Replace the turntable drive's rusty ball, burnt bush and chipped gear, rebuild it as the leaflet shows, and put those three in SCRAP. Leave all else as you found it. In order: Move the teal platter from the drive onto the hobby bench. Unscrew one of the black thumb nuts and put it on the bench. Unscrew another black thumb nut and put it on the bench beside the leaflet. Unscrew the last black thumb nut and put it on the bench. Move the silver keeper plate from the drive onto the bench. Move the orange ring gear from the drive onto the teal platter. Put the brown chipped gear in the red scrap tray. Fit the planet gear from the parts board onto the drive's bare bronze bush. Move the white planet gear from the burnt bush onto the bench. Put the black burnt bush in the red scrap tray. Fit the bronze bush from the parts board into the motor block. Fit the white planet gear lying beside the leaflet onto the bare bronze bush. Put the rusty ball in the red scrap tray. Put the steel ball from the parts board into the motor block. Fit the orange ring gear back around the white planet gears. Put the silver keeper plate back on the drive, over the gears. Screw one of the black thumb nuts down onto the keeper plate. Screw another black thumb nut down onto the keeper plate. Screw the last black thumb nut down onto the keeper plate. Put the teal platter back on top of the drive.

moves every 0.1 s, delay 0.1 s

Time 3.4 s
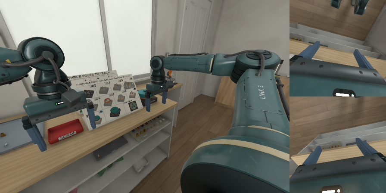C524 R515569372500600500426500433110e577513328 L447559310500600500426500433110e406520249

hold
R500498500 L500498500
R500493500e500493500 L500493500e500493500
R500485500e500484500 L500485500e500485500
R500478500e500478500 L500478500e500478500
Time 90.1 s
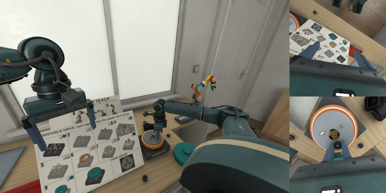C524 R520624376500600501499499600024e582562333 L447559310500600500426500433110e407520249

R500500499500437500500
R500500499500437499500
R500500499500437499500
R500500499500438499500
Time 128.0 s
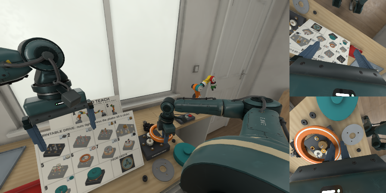C524 R532614356500600500502500400018e597541321 L447559310500600500426500433110e406520249

R550513473500545500500e518454464
R541529478500538500500
R532541484500528500500
R518541491500516500500
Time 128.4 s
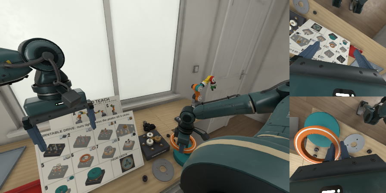C524 R548623347500600500453500412018e601528312 L447559310500600500426500433110e406520249

R508532496500507500500
R502518499
hold
hold
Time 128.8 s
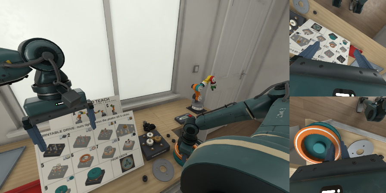C524 R552634345499600500444499417018e600531314 L447559310500600500426500433110e406520249

hold
R500500500
hold
R500502500
R500504500501500499500
R500505500
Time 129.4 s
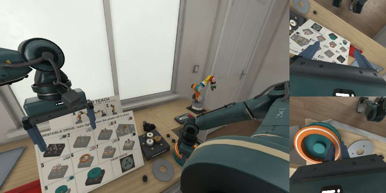C524 R552635345499600500444500417018e600531314 L447559310500600500426500433110e406520249

R500505500
R500500500
hold
hold
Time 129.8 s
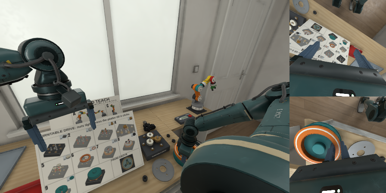C524 R552636345500600500444500417018e600532315 L447559310500600500426500433110e406520249

hold
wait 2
R500500501500500500511
hold
hold
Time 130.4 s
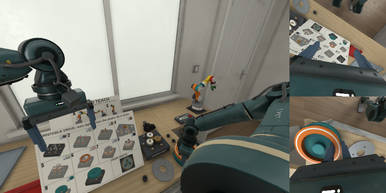C524 R552635345500600500444500417027e600532315 L447559310500600500426500433110e406520249

hold
hold
R500498500
R500496500
R500492500
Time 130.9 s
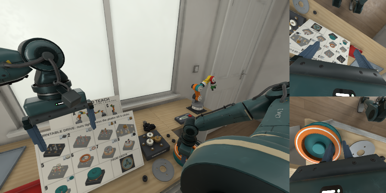C524 R552635345500600500444500417029e600531315 L447559310500600500426500433110e406520249

R500488500500500500521
R495482505500498500500
R487477512500494500500
R476476522500489500500
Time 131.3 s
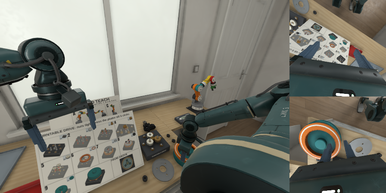C524 R549628348500600501447501415047e600530313 L447559310500600500426500433110e406520249

R466478531499484500500
R460481537499481500500
R458484539500481500500
R459487538500481500500
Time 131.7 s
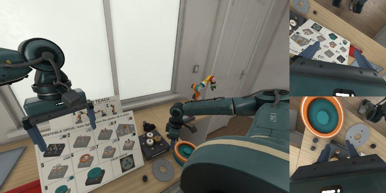C524 R534619362500600500470500404050e595544323 L447559310500600500426500433110e406520249

R460490537500481500500
R468498530500485500500
R478507521501490500500
R489509511501495500500
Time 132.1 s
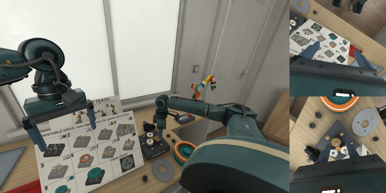C524 R521618375500600500492500400050e583560332 L447559310500600500426500433110e406520249

R496505504501498500500
hold
hold
R500512500
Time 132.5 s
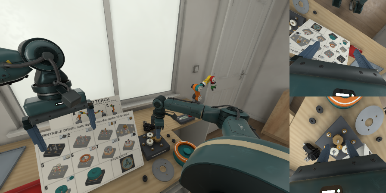C524 R520619376500600500494500400050e582562333 L447559310500600500426500433110e406520249

R500523500
R501526500
R501520500
R500512500
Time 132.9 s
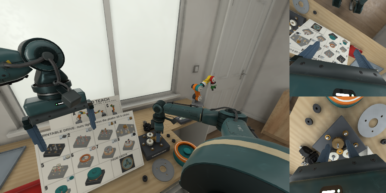C524 R520628376500600500494500400050e581564333 L447559310500600500426500433110e406520249

R500507500
hold
hold
hold
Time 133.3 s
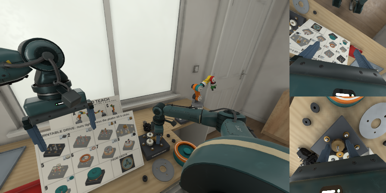C524 R520630376500600500494500400050e581565333 L447559310500600500426500433110e406520249

R500499500500500500482
hold
hold
hold
hold
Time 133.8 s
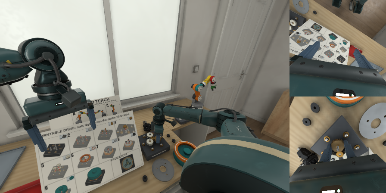C524 R520630376500600500494500400038e581565333 L447559310500600500426500433110e406520249

R500500500500500500492
R500497500
R500492500
R500490500
R500494500
hold
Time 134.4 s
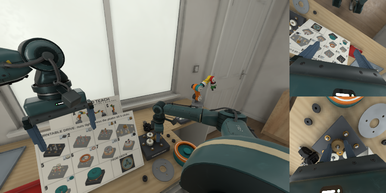C524 R520627376500600501494501400038e581564333 L447559310500600500426500433110e406520249

hold
R500496500
R500491500
R500483500
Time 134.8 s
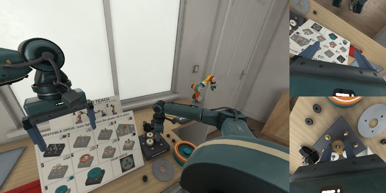C524 R520625376500600500494500400038e582563333 L447559310500600500426500433110e406520249

R500476498
R505467492500502500500
R511460484500505500500
R519454473500509500500
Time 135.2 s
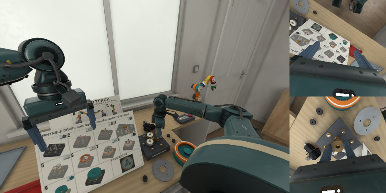C524 R522612372500600501491501400038e585558331 L447559310500600500426500433110e406520249

R525451464500513500500
R528450459499514500500
R529451457499514500500e530455463
R529452457499515500500e528459457
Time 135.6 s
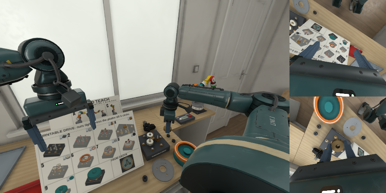C524 R533592357500600501472501404038e598539319 L447559310500600499426500433110e406520249

R529456458499515500500e526466453
R524470464499512500500
R518486473499508500500
R509497486499505500500
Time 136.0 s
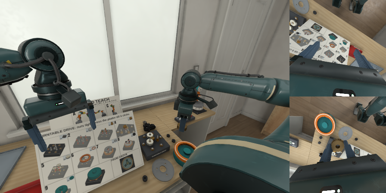C524 R543579342500600501456501410038e606528302 L447559310500600500426500433110e406520249

hold
hold
hold
hold
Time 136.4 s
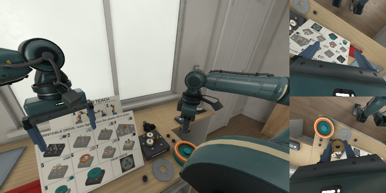C524 R544579341500600500454501411038e607527300 L447559310500600500426500433110e406520249

R501500500 B502503503
B504508509
B508514516
B511519523
B513524529
